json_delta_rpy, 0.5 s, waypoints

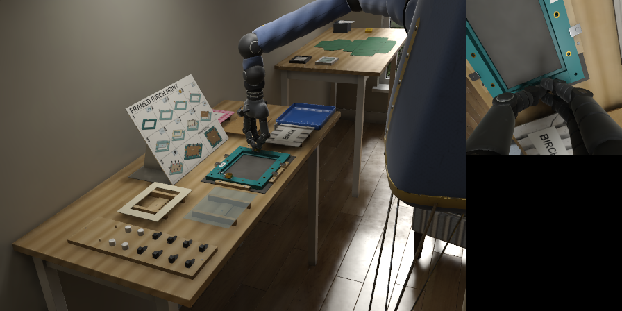R 601 -543 52, -1 0 -100, 79 -62 -1, 0, tips 0 -7 176, 15 2 176, -15 4 177. Base. Camera 228 1042 773, 26 -87 -43, -96 -26 -6

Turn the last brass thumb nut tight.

{"arm": {"position": {"x": -1.0, "y": 1.6, "z": 1.6}, "rotation": {"roll": 0.6, "pitch": -0.1, "yaw": -0.3}, "thumb": {"thumb_x": 0.0, "thumb_y": -3.7, "thumb_z": -1.4}, "index": {"index_x": 0.0, "index_y": 7.4, "index_z": 0.7}, "middle": {"middle_x": 0.0, "middle_y": 5.9, "middle_z": 0.6}}}
